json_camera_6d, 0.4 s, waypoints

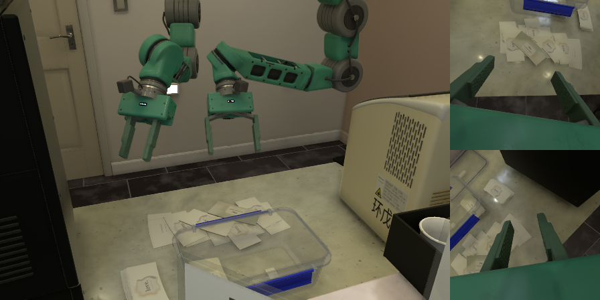R -189 18 774, -19 95 -27, -96 -12 24, 42. L 22 -5 905, 9 95 -29, -99 6 -13, 104. Base. Camera 510, 0 -90 -44
{"right": {"position": [-0.189, 0.018, 0.774], "rotation": [-0.194, -0.301, -0.934, -0.963, -0.123, 0.239], "gripper": 0.042}, "left": {"position": [0.022, -0.005, 0.905], "rotation": [0.106, -0.296, -0.949, -0.990, 0.056, -0.128], "gripper": 0.104}, "base": [0.000, 0.000, 0.000]}

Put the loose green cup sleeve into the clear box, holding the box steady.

{"right": {"position": [-0.188, 0.018, 0.773], "rotation": [-0.194, -0.302, -0.933, -0.964, -0.120, 0.239], "gripper": 0.042}, "left": {"position": [0.023, -0.005, 0.904], "rotation": [0.106, -0.297, -0.949, -0.990, 0.058, -0.128], "gripper": 0.104}, "base": [0.102, -0.064, 0.246]}
